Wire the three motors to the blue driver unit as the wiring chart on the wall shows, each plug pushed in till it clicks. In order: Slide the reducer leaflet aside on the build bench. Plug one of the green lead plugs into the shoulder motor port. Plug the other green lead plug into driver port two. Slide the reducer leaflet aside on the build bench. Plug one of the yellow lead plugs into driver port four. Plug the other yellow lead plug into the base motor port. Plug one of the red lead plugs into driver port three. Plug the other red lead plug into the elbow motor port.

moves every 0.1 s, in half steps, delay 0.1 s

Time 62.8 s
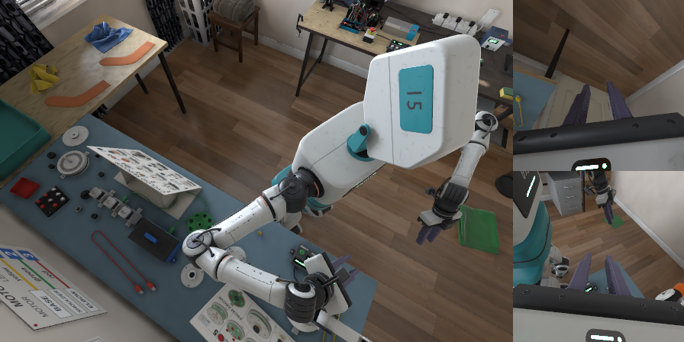C566 R570683256571564529538500407030e461672267 L672742278509589456598500521036e706674371

B500500421
B500500423
B500500426
B500500430
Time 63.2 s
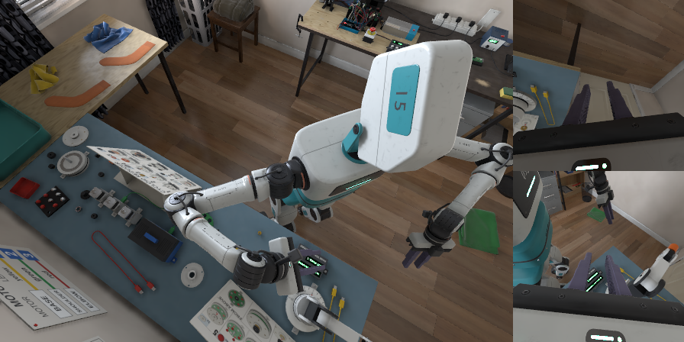C566 R547683259576564511514500401030e445672296 L651742256498589455600500495036e707674338

B500500436
B500500442
B500500449
L502500501 B500500456
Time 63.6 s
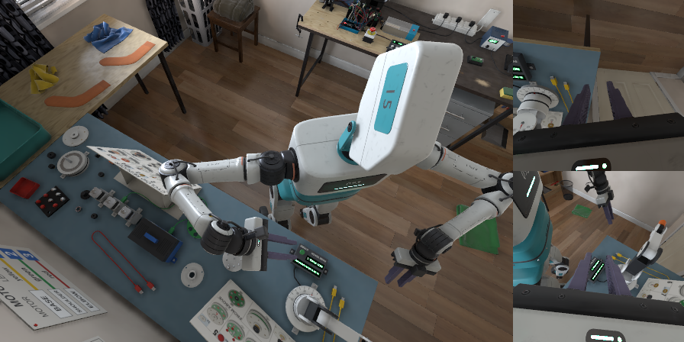C566 R529683265577564495494500400030e436672322 L631742242489589456597500476036e702674311

B500500465
R503500499 B500500474
B500500484
L502500501500498500500
